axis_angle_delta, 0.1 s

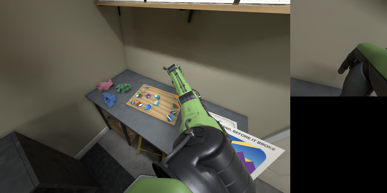R 497 -748 173, 11 -17 -98, -3 -99 17, 36, tips 15 11 124, 15 82 125, 6 44 75, -10 40 66. Base. Head -40 45. Camera 125 -72 704, 54 -44 -72, -64 -77 0

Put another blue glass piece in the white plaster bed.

position: -3.2 1.1 -6.2; rotation: 0.63 0.41 -0.66 8.5; thumb: 0.0 -0.1 0.0; index: 0.0 0.0 0.0; middle: 0.0 0.0 0.0; ring: 0.0 0.0 0.0
base: 0.0 0.0 0.0
head: 0.2 0.0
